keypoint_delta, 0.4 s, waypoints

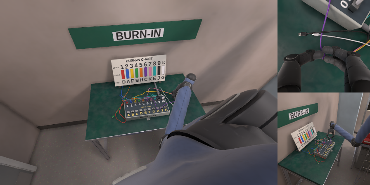R 341 925 686, -19 98 -2, -55 -9 83, 0, tips 0 -12 157, 15 5 160, -15 12 161. Base. Head -35 50. Camera 952, 0 77 64, 100 0 0

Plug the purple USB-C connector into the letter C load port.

R533496412495501515512500530t500503498i500496497m500495497 B500500500 E501500
